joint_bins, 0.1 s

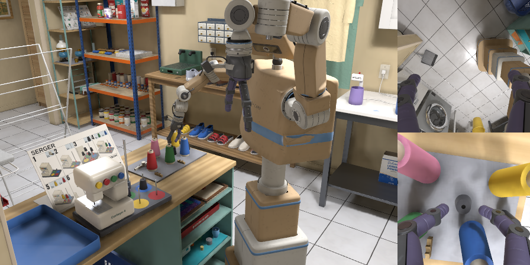R joints 68 77 -106 74 -41 -6 -136, 322 -654 86, 19 -20 -96, -71 -71 0, 44, tips 0 -30 145, 0 30 146. L joints 168 14 145 70 56 95 -71, 328 460 614, 0 0 -100, 0 -100 0, 126, tips 0 75 146, 0 -74 147. Torso joints 605. Base. Camera 609 1259 906, -21 -91 -37, -97 23 -2

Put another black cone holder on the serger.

124 125 127 125 132 129 129 89 128 128 128 128 128 128 128 128 128 128 128 128 128 255 128 128 128 128 128 128 128 128 128 128
